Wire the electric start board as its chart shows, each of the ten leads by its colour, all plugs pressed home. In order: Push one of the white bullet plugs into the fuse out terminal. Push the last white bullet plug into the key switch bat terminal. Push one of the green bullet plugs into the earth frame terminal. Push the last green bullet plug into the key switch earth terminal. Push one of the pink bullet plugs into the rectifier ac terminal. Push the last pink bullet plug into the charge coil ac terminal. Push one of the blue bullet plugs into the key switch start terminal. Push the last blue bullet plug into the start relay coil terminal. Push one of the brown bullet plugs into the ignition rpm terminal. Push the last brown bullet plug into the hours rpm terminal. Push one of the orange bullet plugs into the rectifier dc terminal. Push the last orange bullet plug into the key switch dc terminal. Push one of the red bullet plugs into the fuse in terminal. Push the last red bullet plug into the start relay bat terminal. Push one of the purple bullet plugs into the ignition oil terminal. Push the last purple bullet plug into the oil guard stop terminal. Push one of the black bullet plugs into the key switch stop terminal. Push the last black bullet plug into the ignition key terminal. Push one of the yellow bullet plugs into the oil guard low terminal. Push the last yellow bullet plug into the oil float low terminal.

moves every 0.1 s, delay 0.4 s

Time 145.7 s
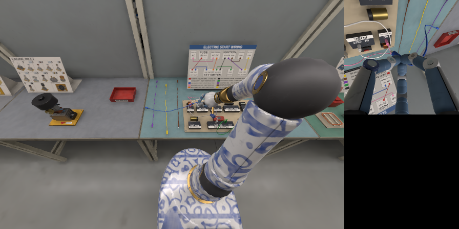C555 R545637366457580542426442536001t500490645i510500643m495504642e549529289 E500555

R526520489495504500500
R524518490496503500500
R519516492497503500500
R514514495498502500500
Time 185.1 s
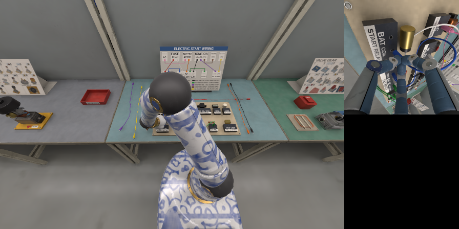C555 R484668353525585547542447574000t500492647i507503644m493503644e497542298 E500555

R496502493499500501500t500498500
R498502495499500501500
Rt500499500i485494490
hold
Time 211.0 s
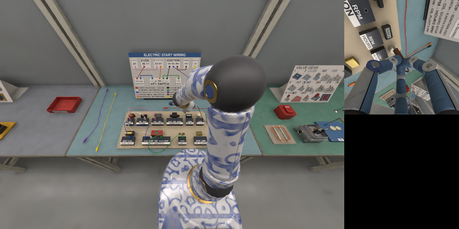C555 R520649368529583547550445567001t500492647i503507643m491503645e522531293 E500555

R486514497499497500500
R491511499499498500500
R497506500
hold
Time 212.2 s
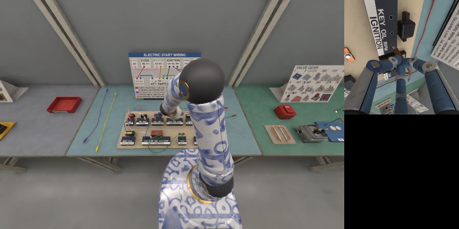C555 R508660365526586544542449575001t500492647i503507643m491503645e513536301 E500555

R504509500505499498500
R504506501
R505504502
R505504502
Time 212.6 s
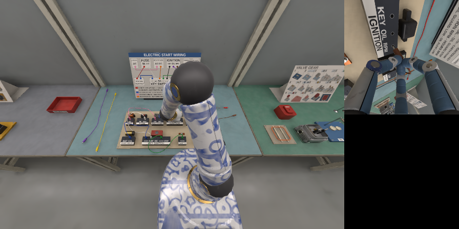C555 R509664365529580552539440570001t500492647i503507643m491503645e507540303 E500555

R504504502
R504504502
R504504502
R504504502
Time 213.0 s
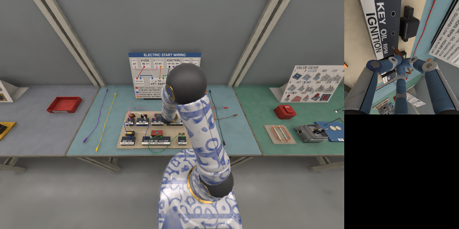C555 R511667366529579554539439569001t500492647i503507643m491503645e506541305 E500555

R499502500497500501500
R493500498494500503500t500500499
R490500497493500504500
R489501497493500505500
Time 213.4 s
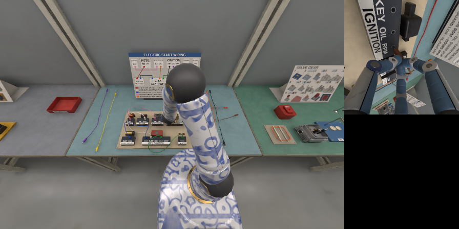C555 R513668366530579554539439569001t500492647i503507643m491504646e506543307 E500555

R492501498m516497492
Rm512496494
hold
Ri486494490
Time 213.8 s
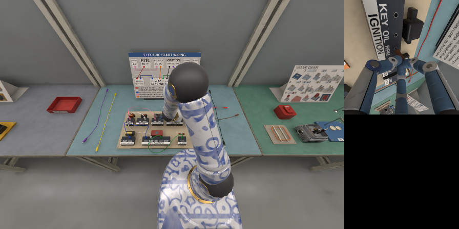C555 R509668365525585546542447574003t500492646i502508643m490506646e508541306 E500555

hold
hold
hold
Ri505503501m498501500
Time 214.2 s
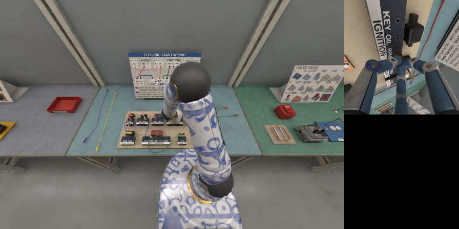C555 R509668365525585546542448574002t500492646i502508643m490504646e508541305 E500555

Ri509505501m496502500
Ri508504500m495503500
Ri508503501m497502500
Ri503499502m501500500
Ri501497503m502500501
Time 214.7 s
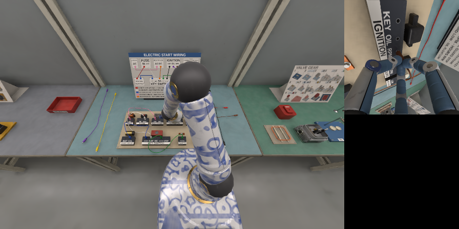C555 R509668365525585546542448574005t500492646i505510643m489505646e508541305 E500555

Ri500496503m502500501
hold
Rm501500500
hold
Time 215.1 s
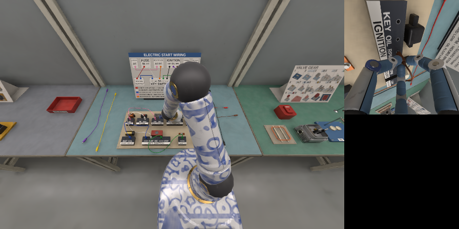C555 R509669365525585546542448574009t500492646i512510646m487507646e508541305 E500555

hold
R500499499
R499497497
R498493495i500499500
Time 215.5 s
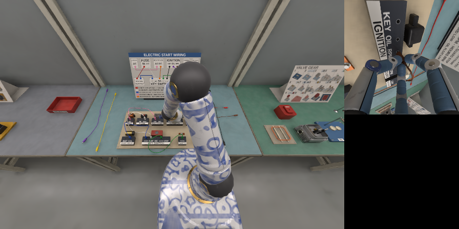C555 R509668365525585546542448574008t500492646i512508647m488507647e508541305 E500555

R498491493499500500500
R499493494
R499496496
R499498498
hold
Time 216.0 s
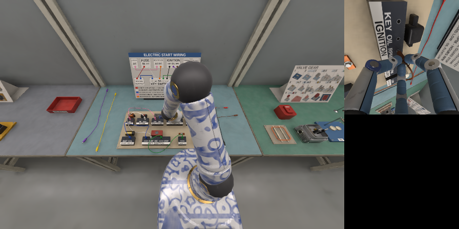C555 R508666363525586546542448574008t500492646i512507647m488507647e510539303 E500555

hold
hold
R502501501
R503503503500500499500
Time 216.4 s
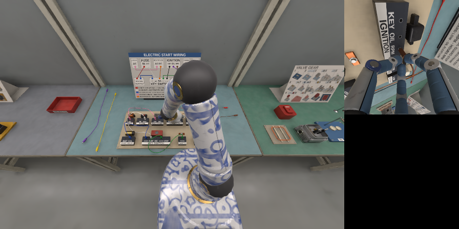C555 R508665362525586545542449575008t500492646i512507647m488507647e510538302 E500555

R505506506
R507508508
R507508508
R505507506
R503505504500499500500
